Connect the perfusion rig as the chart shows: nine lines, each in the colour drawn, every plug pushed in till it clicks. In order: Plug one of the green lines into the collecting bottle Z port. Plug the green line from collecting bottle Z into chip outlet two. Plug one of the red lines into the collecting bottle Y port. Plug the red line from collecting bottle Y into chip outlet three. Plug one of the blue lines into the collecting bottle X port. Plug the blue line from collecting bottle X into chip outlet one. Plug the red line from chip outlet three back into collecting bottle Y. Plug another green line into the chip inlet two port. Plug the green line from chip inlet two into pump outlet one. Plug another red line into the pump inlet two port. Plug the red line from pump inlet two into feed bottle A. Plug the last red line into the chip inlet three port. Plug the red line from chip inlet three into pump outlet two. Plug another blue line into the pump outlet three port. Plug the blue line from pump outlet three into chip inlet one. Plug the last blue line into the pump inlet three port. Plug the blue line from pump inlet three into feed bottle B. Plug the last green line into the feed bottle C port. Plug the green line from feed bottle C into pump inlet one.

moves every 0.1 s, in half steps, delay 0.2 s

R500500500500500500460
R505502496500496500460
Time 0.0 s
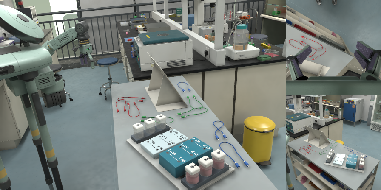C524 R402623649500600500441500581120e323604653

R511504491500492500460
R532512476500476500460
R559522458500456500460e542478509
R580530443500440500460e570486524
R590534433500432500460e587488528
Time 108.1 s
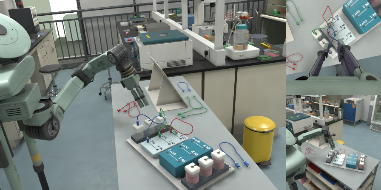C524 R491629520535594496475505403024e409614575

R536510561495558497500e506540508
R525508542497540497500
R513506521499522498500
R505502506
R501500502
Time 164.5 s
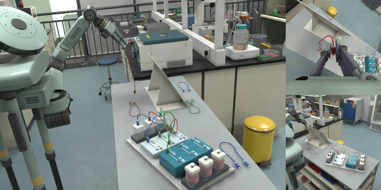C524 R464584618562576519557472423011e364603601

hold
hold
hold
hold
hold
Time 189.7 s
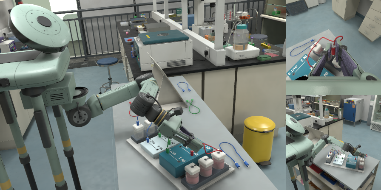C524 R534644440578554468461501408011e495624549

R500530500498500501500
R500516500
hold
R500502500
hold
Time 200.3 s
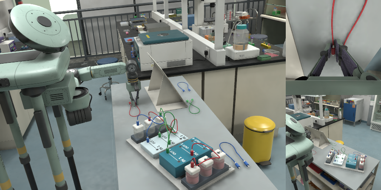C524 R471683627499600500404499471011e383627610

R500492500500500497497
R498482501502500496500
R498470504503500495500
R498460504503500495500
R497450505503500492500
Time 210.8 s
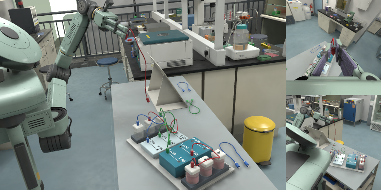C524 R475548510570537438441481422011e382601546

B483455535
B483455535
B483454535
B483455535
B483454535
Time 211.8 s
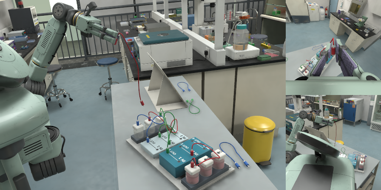C524 R466548490583537459463481409011e367601501

B483453536
B482452537
B482452537
B482452537
B482451538
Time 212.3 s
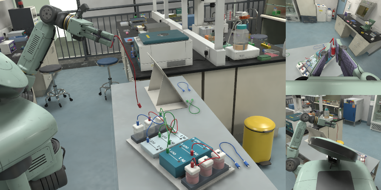C524 R463548479588537471476481405011e364601476

B483452537
B483453536
B482453536
B482452537
B482453536
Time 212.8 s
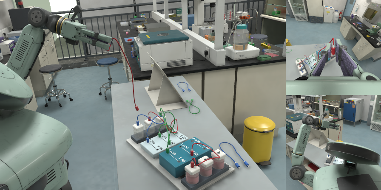C524 R462548469591537482488481402011e364601451

B483453536
B483455535
B484455534
B483455534
B484457533
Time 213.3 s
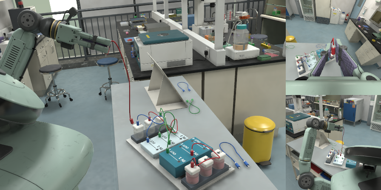C524 R463548458593537494501481402011e368601427

B484458533
B484457533
B484459532
B485460531
B485461530
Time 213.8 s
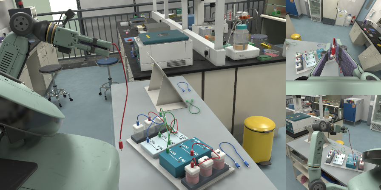C524 R465548446593537507514481403011e374601406

B486462529
B486462529
B486464528
B487465527
B487467526
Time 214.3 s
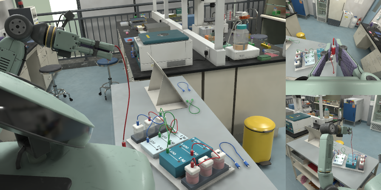C524 R468548438591537516524481405011e382601387

B488467525
B488468524
B489470523
B489472522
B489473521
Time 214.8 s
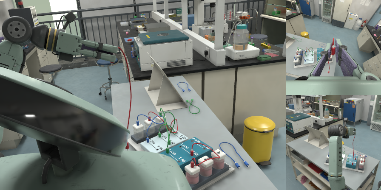C524 R471548431589537525534481408011e390601373

B490474520
R502500499 B491476518
B491478517
B492480517
B492481515
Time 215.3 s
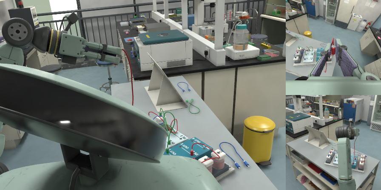C524 R473548426587537531540481410011e397601361

B493482514
B494484512
B495486511
B495487510
B495489509
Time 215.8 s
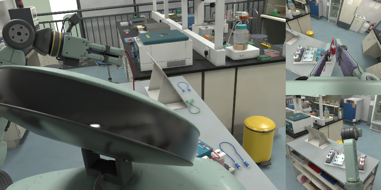C524 R476548422586537536545481413011e402601354

B496490507
B497492506
B498494505
B498496504
B499497502
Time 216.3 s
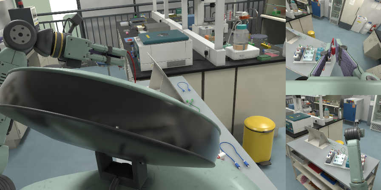C524 R477548420585537538547481414011e405601351

hold
B499499501
B499498502
B499496503
B499494504
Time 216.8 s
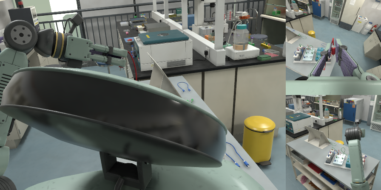C524 R477548420584537539548481414011e406601350

B498492506
B497490508
B497489509
B497488509
B496486511
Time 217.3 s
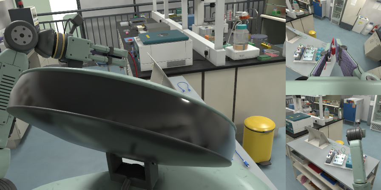C524 R478548419584537540549481415011e409601347

B495484513
B495482514
B495481514
B495480516
B495478517
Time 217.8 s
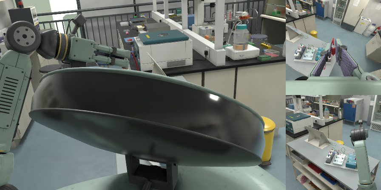C524 R480548417582537544553481417011e415601342

B494476519
B493475519
B493474521
B493473522
B493471523
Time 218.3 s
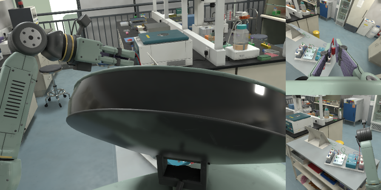C524 R484548414578537550559481422011e423601335

B492469524
B492468524
B492467526
B491465527
B491465527
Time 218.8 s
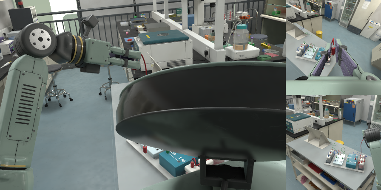C524 R487548411574537556565481427011e435601326

B491463529
B491462530
B490461530
B490460531
B490460531
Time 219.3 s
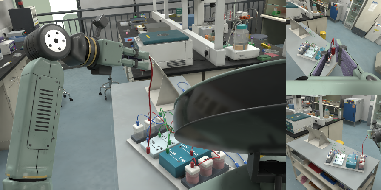C524 R494549407567537565574481435011e451601318

B490458533
B489457534
B489456534
B489456534
B489455535
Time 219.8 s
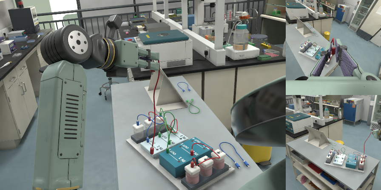C524 R501548404558537572581482444011e469601310

B489455535
B489454535
B489453537
B489453537
B489453537
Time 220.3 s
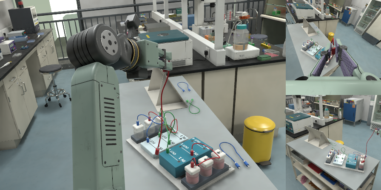C524 R509548402548537579588481455011e489601305

B489452537
B488452537
B488452538
B488453537
B489451538
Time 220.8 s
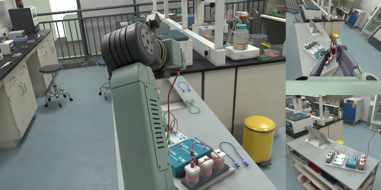C524 R517548401537537585593482468011e511601302

B489452537
B488451538
B488453537
B489453537
B489453537
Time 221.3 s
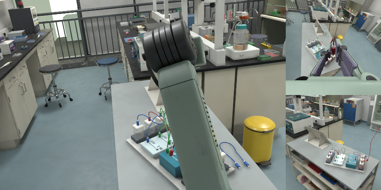C524 R526548401524537590596481481011e534601302

B488452537
B488453536
B489454535
B489454536
B489455535
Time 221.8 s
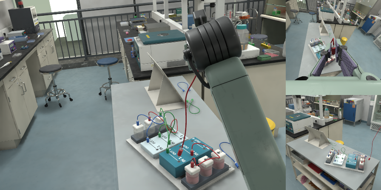C524 R534548402513537592598482493011e556601305

B489454536
B490456534
B489456534
B489458533
B490458533
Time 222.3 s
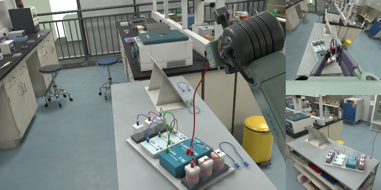C524 R541548405501537593598481506011e576601311

B490459532
B490459532
B490460531
B491461530
B491463529
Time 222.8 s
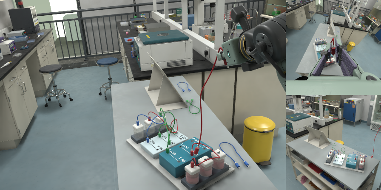C524 R548548407490537592597481518011e594601319

B491464529
B491466527
B491467526
B492467525
B492468525
